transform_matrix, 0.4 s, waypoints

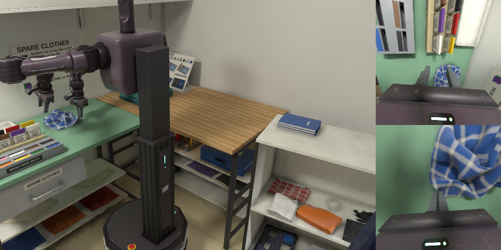R 537 17 846, 6 1 -100, 98 19 6, 3. L 436 290 1011, 42 0 -91, 91 0 42, 42. Base. Camera -1108 1021 1661, 55 -71 -43, -78 -62 2
right matrix: -0.189 0.980 0.056 0.537 0.982 0.189 0.011 0.017 0.000 0.057 -0.998 0.846; gripper: 0.003
left matrix: 0.003 0.906 0.423 0.436 1.000 -0.002 -0.002 0.290 -0.001 0.423 -0.906 1.011; gripper: 0.042
base: 0.000 0.000 0.000

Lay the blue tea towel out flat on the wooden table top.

right matrix: -0.033 0.963 0.269 0.529 0.999 0.033 0.004 -0.005 -0.005 0.269 -0.963 1.003; gripper: 0.006
left matrix: 0.003 0.907 0.422 0.436 1.000 -0.002 -0.002 0.290 -0.001 0.422 -0.907 1.011
